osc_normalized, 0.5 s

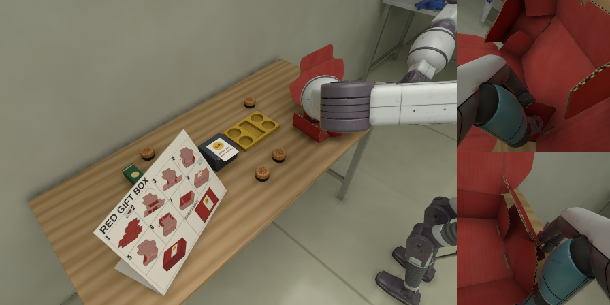R 541 -120 835, 17 4 -98, 73 -67 9, 112, tips 21 -7 154, 30 126 154, 6 124 154. L 697 107 822, 39 0 -92, -2 100 -1, 0, tips 24 -53 150, 28 -71 154, 7 -67 151. Base. Camera 188 1099 1697, 52 -46 -72, -69 -72 -4

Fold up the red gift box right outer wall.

[0.113, 0.038, 0.047, 0.101, 0.096, -0.364, 0.11, 0.008, 0.209, 0.003, -0.005, -0.152, 0.008, 0.000, -0.079, 0.002, 0.000, 0.000, 0.000, 0.000, 0.000, 0.000, 1.00, 0.000, 0.000, 0.000, 0.000, 0.000, 0.000, 0.000, 0.000, 0.000, 0.000, 0.000, 0.000]
